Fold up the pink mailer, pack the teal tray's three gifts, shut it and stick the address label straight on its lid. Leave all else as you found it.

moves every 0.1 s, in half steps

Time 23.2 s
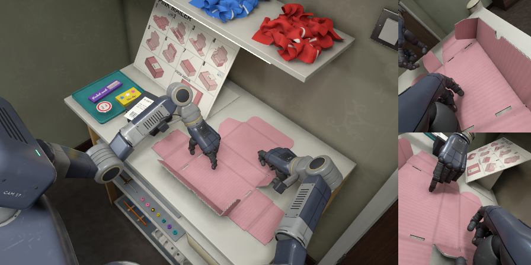C549 R558717397492599515451483586029t516517607i516578608m506543574r490540566l478539560e543678302 L510727415501600501424500565049t515497624i514409625m506457574r490460565l479460558e436709396

R454496545e496496520
R454512545e494502521
R455522543t500498500e491508523
R459520541t500498500
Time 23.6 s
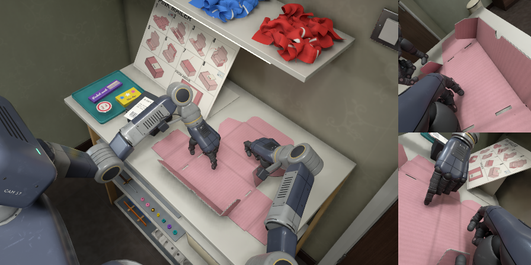C549 R548719406491599514451483586028t517518606i516578608m506543574r490540566l478539560e541678307 L510727415501600501424500565048t516496624i515408625m506457574r490460565l479460558e436709396

R465524536
R471534528t500498500
R479540521t499498500
R486536515
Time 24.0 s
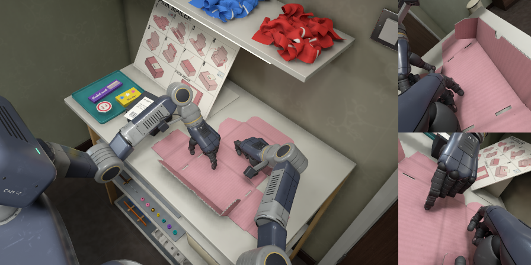C549 R543726412491599515451483586029t516516607i516578608m506543574r490540566l478539560e538681311 L510727415501600501424500565048t516496624i515408625m506457574r490460565l479460558e436709396

R494526508
R497514505t500499500
hold
hold
R501502502
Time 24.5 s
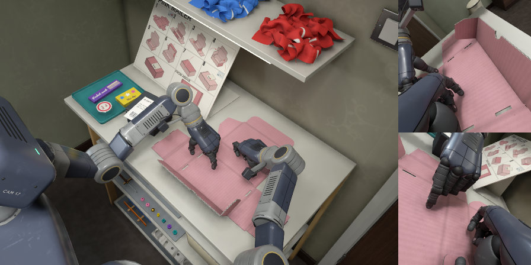C549 R542728412492599515451483586030t516516607i516578608m506543574r490540566l478539560e537683312 L510727415501600501424500565049t516496624i514408625m506457574r490460565l479460558e436709396

R505486496
R508468494
R506474495
hold
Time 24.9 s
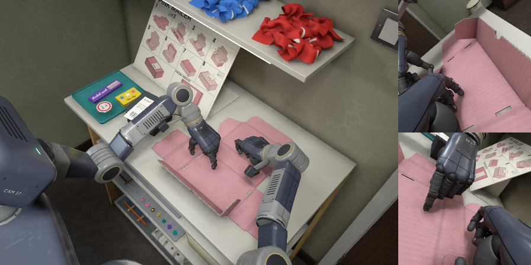C549 R543724411491599515451483586030t516516607i516578608m506543574r490540566l478539560e539681311 L510727415501600501424500565049t516496624i515408625m506457574r490460565l479460558e436709396

hold
hold
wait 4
R518470484e512480487
R535442464e522468471
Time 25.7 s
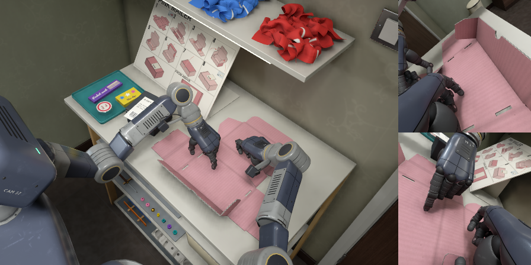C549 R545721409491599515451483586030t516516607i516578608m506543574r490540566l478539560e540679309 L510727415501600501424500565048t516496624i515408625m506457574r490460565l479460558e436709396

R541444444500496500500e522476461
R538464431500492500500e517490452
R529486417500488500500e513504441
R521502408498484501500e508512438
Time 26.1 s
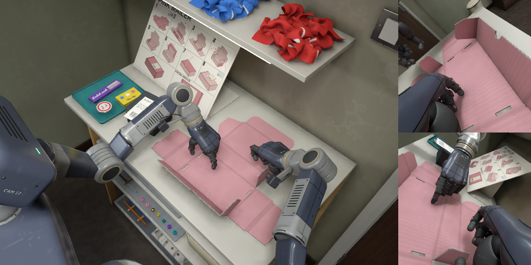C549 R553712394491598515447483583030t516516607i516578608m506543574r490540566l478539560e544677298 L510727415501600501424500565049t516496624i515408625m506457574r490460565l479460558e436709396

R519506405498482501500e505512438
R517508403498482501500e502510438
R517512403498482501500
R517516412497484500500
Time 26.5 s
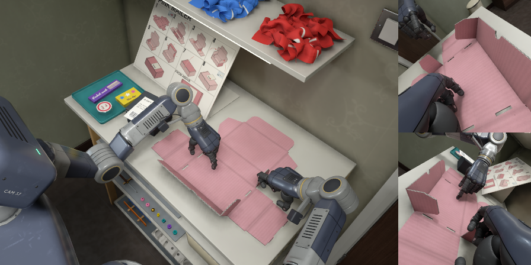C549 R558714372489598514436482575030t516516607i516578608m506543574r490540566l478539560e544680284 L510727415501600501424500565049t516496624i515408625m506457574r490460565l479460558e436709396

R515538435496488498500
R515562459495494497500
R512566480493498495500e494516492
R506554492e496508498
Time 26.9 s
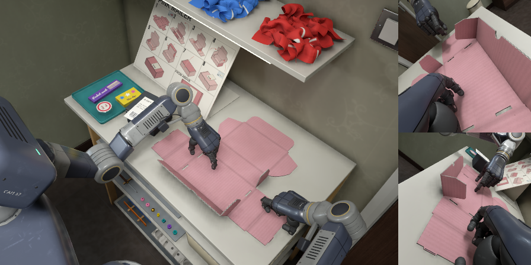C549 R561725361491599510431486571030t516516607i516578608m506543574r490540566l478539560e543684278 L510727415501600501424500565049t516497624i514408625m506457574r490460565l479460558e436709396

R503528497497500497500e498504501
hold
hold
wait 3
R498500504
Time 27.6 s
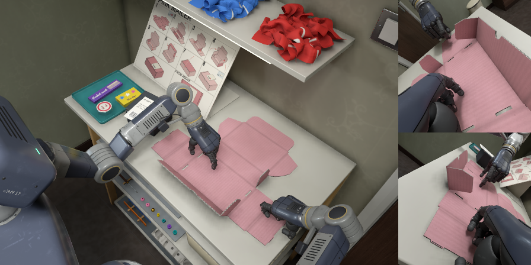C549 R561729360492599509431488572030t516516607i516578608m506543574r490540566l478539560e542685278 L510727415501600501424500565049t516497624i515408625m506457574r490460565l479460558e436709396

hold
hold
hold
R497514503496500498500
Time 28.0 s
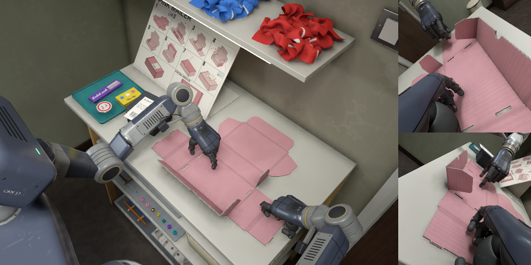C549 R561729360492599509431488572030t516516607i516578608m506543574r490540566l478539560e542685278 L510727415501600501424500565049t516497624i515408625m506457574r490460565l479460558e436709396

R494526505495500497500
R492520509
R491508511499500498500t500501500
R491508511
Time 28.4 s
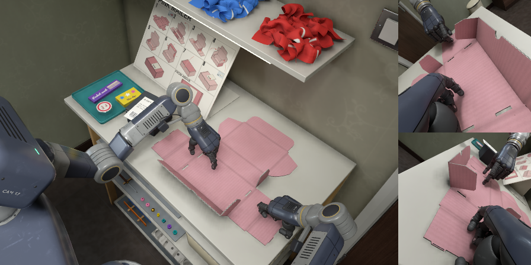C549 R560731361494600507431491572030t516516607i516578608m506543574r490540566l478539560e542685279 L510727415501600501424500565049t516497624i514408625m506457574r490460565l479460558e436709396

R492506509
R495498507
R495492504
R500492500
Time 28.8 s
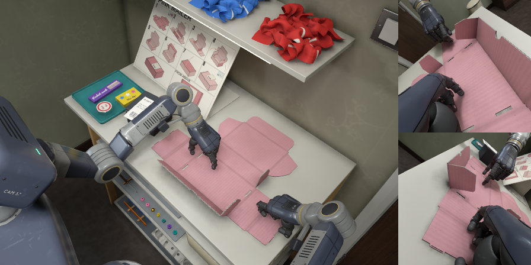C549 R560731362494600507431491572030t516516607i516578608m506543574r490540566l478539560e542685279 L510727415501600501424500565049t516497624i515409625m506457574r490460565l479460558e436709396

R503496497
R503506497
R502514499
R497510505t500499500
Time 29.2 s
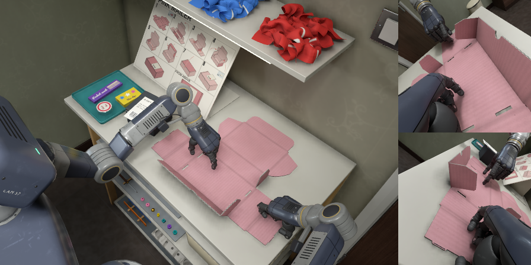C549 R560731361494600507431491572029t516517607i516578608m506543574r490540566l478539560e542686279 L510727415501600501424500565049t516496624i514408625m506457574r490460565l479460558e436709396

R492506509t500499500
R492506509
hold
R497498505
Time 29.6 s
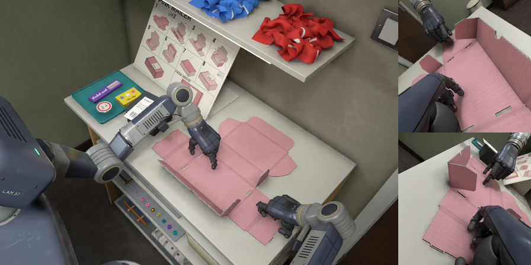C549 R560731362494600506431491572030t516516607i516578608m506543574r490540566l478539560e542686280 L510727415501600501424500565049t516497624i514408625m506457574r490460565l479460558e436709396

R495488507
R494476508503500503500
R491466508505500506500e505490496
R486460515509500508500t500502499e506490498
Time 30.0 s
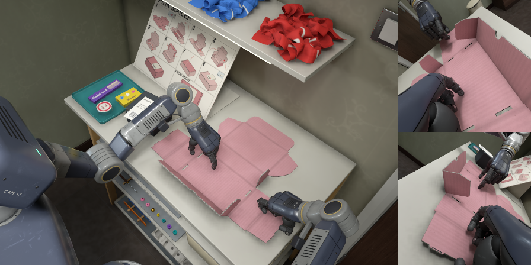C549 R559726362491599509432488572032t516514608i516578608m506543574r490540566l478539560e542685279 L510727415501600501424500565049t516497624i515409625m506457574r490460565l479460558e436709396

R480458520509498508500
R471462528505498506500t500504499
R465470536t500504498
R457482542
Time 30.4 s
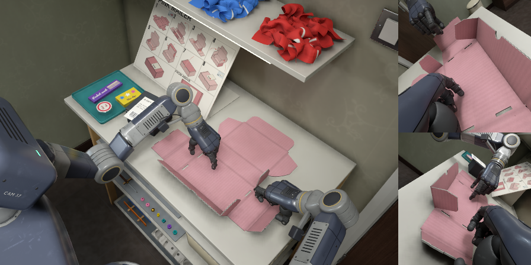C549 R554717367489599512432483572031t516515607i516578608m506543574r490540566l478539560e543683280 L510727415501600501424500565049t515497624i514409625m506457574r490460565l479460558e436709396

R454496545t500504499
R454512547t500502499e497508518
R455522546e496510520
R461532541e493518519
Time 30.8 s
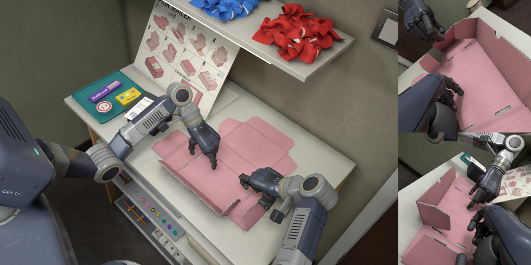C549 R544718377489599512432484571025t516521605i516578608m506543574r490540566l478539560e543683285 L510727415501600501424500565048t515496624i514408625m506457574r490460565l479460558e436709396

R466536534t499496501e492520518
R474532525t499496501
R483524517t499497501
R491516511
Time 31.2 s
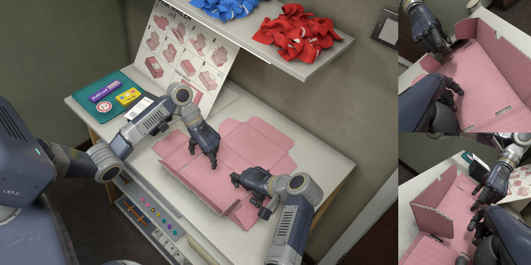C549 R540724381488599512432483571029t515516607i516578608m506543574r490540566l478539560e542687288 L510727415501600501424500565048t516496624i515408625m506457574r490460565l479460558e436709396

Rt500498501
Rt500499500
hold
Rt501499500
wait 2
R500502500t501500500
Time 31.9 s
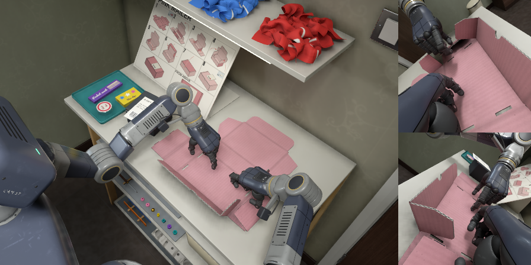C549 R540724381488599512432483571031t516515607i516578608m506543574r490540566l478539560e541687288 L510727415501600501424500565049t516496624i515408625m506457574r490460565l479460558e436709396

hold
hold
hold
R503494497t501508499i501492500
R511484491t501512499i501489500
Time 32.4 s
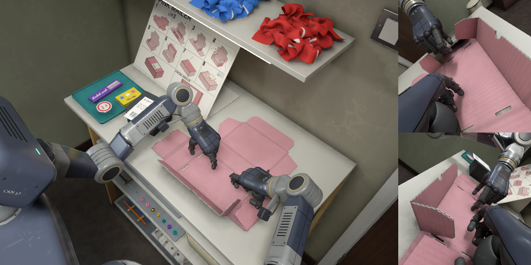C549 R540724380488599512432483571028t516516607i516576608m506543574r490540566l478539560e541687287 L510727415501600501424500565049t516496624i515408625m506457574r490460565l479460558e436709396

R520478483i501488500
R529476475t501508500i501495500
R534484469t501505500i501496500
R535494467499500498500t499495500i500497499m500500499e504488480
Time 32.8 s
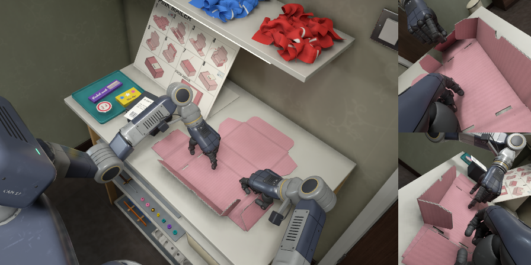C549 R546719375488599512432483571011t517529606i518566608m506543574r490540566l478539560e542685284 L510727415501600501424500565049t516496624i515408625m506457574r490460565l479460558e436709396

R535508467495500497500i500497498m500500498r500501498l501500498e504488483
R532518470493500495500t500499499i501495498m500500497e502492487
R525520476495500494500t501504499i501495499m500500497r500500497l501500497
R517514483495500494500m500500497r500500497l500501498
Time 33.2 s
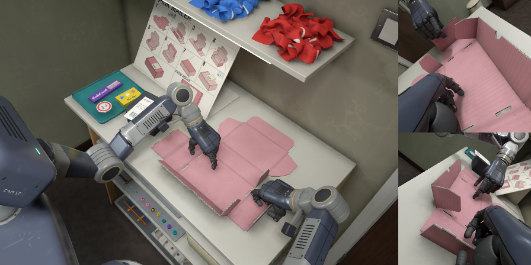C549 R553722368491599509431487572011t517526606i519560606m506543571r490541564l479539557e543683281 L510727415501600501424500565049t516497624i515408625m506457574r490460565l479460558e436709396

R509508492t500504501i499503502m500500503r500500502l500500502
Rt500503500m500500502r500500502l500500502
Rt500502501m500500502l500499502
Rm500500502r500500502l500500501
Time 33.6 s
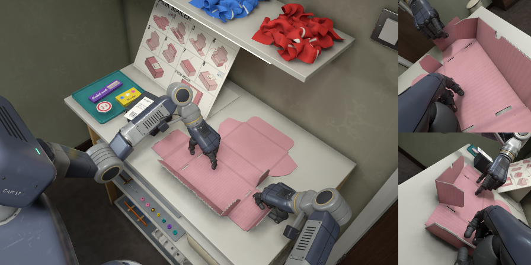C549 R555723366493599508431489572008t517531606i518563608m506543573r490540565l479539559e543683280 L510727415501600501424500565049t516497624i515408625m506457574r490460565l479460558e436709396

Rt500503501i500495500
Rt500505500i501495500r500500501
Ri501494500
Rt500499500i501494500
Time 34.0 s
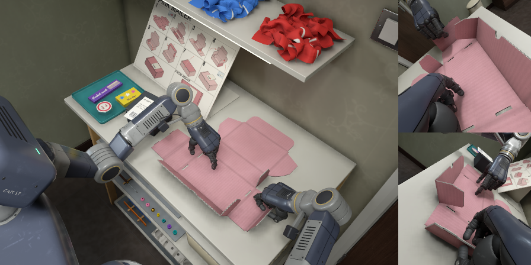C549 R555723366493599508431489572002t517534607i519558608m506543574r490540566l478539559e543683280 L510727415501600501424500565049t516497624i515408625m506457574r490460565l479460558e436709396

Ri500495500
Rt500498499i500494499
Rt500502499i500498499
Rt501506498i501496498m500500498r500500498l501500498
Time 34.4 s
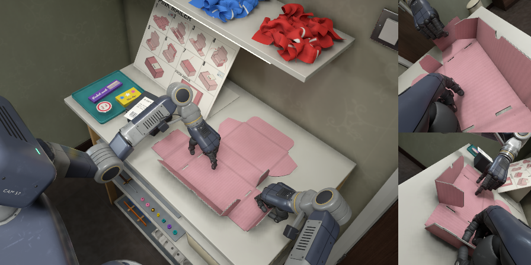C549 R555723366493599508431489572000t517533606i519552608m506543574r490540566l478539559e543683280 L510727415501600501424500565049t516497624i515408625m506457574r490460565l479460558e436709396

Rt500503500i500499500m500501500r499500500l501500500
Rt500501499i500498499r499500500
Rt501504498i501497498m500500498r500500499l500500499
R497494505495500497500t501507496i501494496m500500497r501500497l500500497
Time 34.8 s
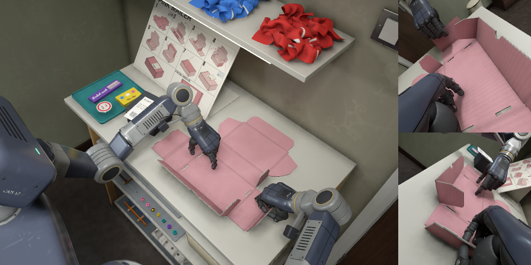C549 R555723366493599507431490572000t518535606i520551607m507544573r490540565l479539558e543683280 L510727415501600501424500565049t516497624i515408625m506457574r490460565l479460558e436709396

R494482508491500492500m500500497
R488470513487500488500t500508497i501493497m500500497r500500497l501501498
R483464517484500485500m500500497r500500497l501501498
R481462521482500482500m500500497l501501498
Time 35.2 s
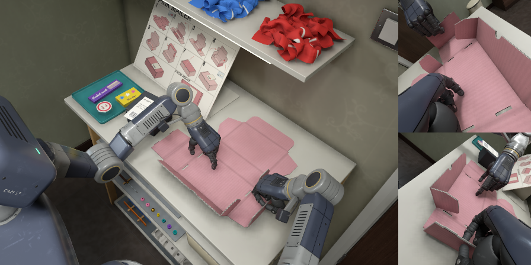C549 R552716369503600497431505572000t517535606i519550608m507544569r490540561l479540555e545677283 L510727415501600501424500565049t516497624i515408625m506457574r490460565l479460558e436709396

R477462525480500483500i501493495m500500497r500500497l500500498
R474466528480500483500t501509496i502491494m500500497l500500498e508452538
R474472528483500483500m500500497r500501497l500500498e506454537
R483482517491500489500e502474524
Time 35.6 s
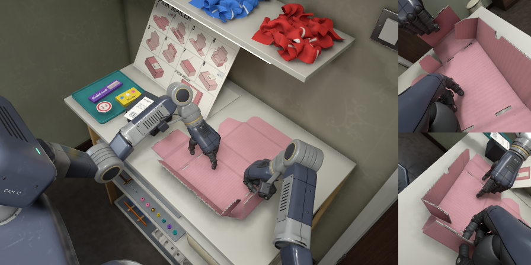C549 R547709373516597484432523570000t517536607i519550608m507544565r491541558l479540552e547667292 L510727415501600501424500565049t516496624i515408625m506457574r490460565l479460558e436709396

Rm500500497l500501498e501490507
Rm500501498r499501499
hold
R500498503
Rr500502499
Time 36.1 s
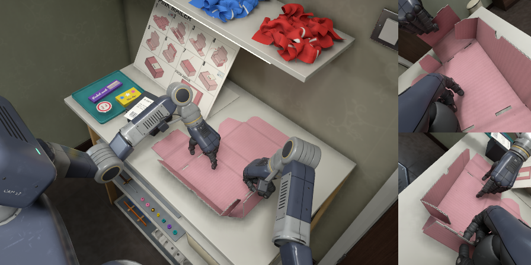C549 R547709373516597484433523570000t517536607i519550608m507545563r490542556l478541551e547666292 L510727415501600501424500565049t516496624i514408625m506457574r490460565l479460558e436709396

R500500503t502507497i501494497r500501499l500501500
Rt502500506i499504509m499495508r500501500
Rt498481517i498526518m498504538r500499502l500500501
Rt498461516i500545516m498538558r500499503l500500503
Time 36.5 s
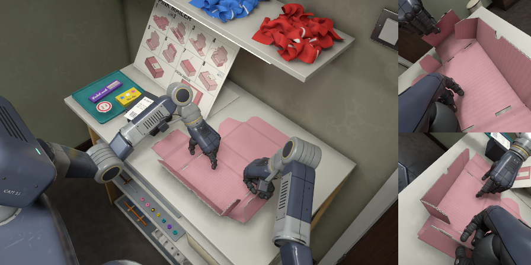C549 R547709373516597484433523570013t517526620i517566624m507542588r490542557l478542551e547666292 L510727415501600501424500565049t516497624i514408625m506457574r490460565l479460558e436709396

Rt498457509i503545506m498565550r500499505l501497505
Ri505527499m501556524r500499504l501498507
Rt499487498i505513497m503526504r500497504l501498505
Rt499495499m502509499r500498504l500499504
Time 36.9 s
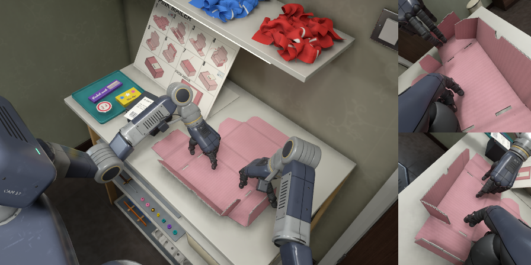C549 R547709373516597484433523570096t515490624i522603625m506602626r490540563l479539558e547666292 L510727415501600501424500565049t516497624i515408625m506457574r490460565l479460558e436709396

hold
Rl500500501
Rr500501501 L491532502l500500501
R497496505r500501501 L492512506497500500500t499501501i500501501
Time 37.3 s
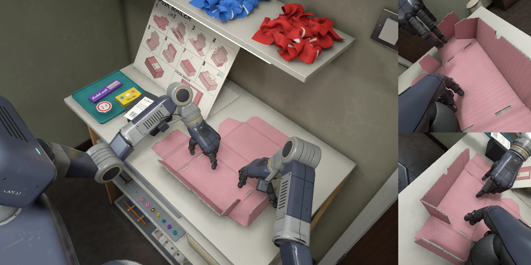C549 R547709374516597483433523570096t515488623i523606624m506606625r490540565l478539560e547666292 L510727415500600501424500565048t516496624i514408625m506457574r490460565l479460559e436709396

R494488508 L494490518495498497500i500500501
R489480509 L499462548491490489500t499503500m500500501r500500501
R482474510501502502500 L506442574489484484500
R477478510505502506500 L507458589486482480500
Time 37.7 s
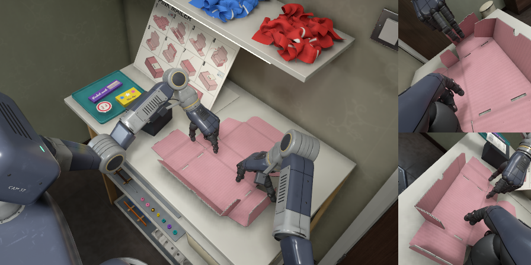C549 R545705376515598484433522571096t515488623i523606624m506606625r490540566l478539560e547664294 L511719428509599494419510558050t515498624i515408626m506457574r490460566l479460559e437705401

R475486514509502508500 L509488587486482480500t500501500
R473494515511504509500 L505518561491486487500
R472496516511504509500 L503534531496492493500
R473496515512504511500 L501534510
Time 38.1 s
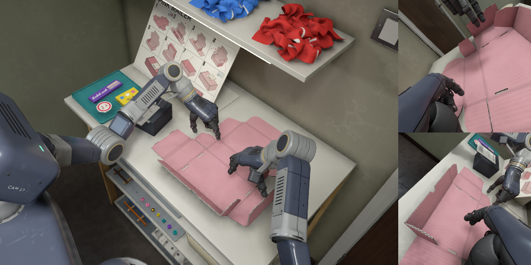C549 R539703380508599492434511574096t515488623i523606624m506606625r490540566l478539560e547667293 L513724439518598489416521549051t515499624i515408626m506457574r490460566l479460559e437701405

R473498515512502511500e497516497 L502524499
R475502514509502508500e498510501 L507512489
R476510515505502506500 L513506484
R480522514504502505500 L514506483
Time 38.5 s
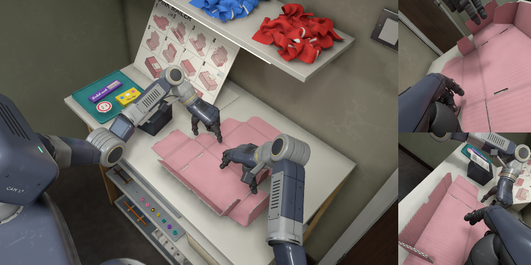C549 R534705384501600498434503575096t515488623i523606624m506606625r490540566l478539560e546670293 L515725438518598490416521549054t514502624i515408626m506457574r490460566l479460559e437702404

R485530513 L516504481t501497500
R488532510 L514504480t501495501
R489528509 L514504480
R490522506 L516504479t501495501
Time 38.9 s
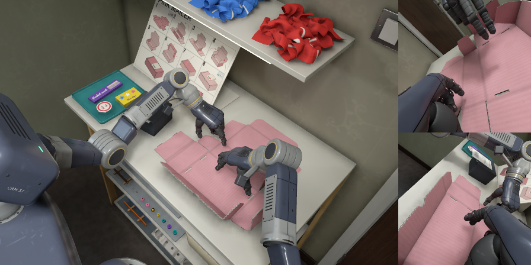C549 R531711386501600498435502576096t515488623i523606624m506606625r490540566l478539560e545674295 L518725434517598490415520549053t514501624i515408626m506457574r490460566l479460559e438702403

R493514504 L514504480t501494501
Lt501494500
Lt502494500
R499500498
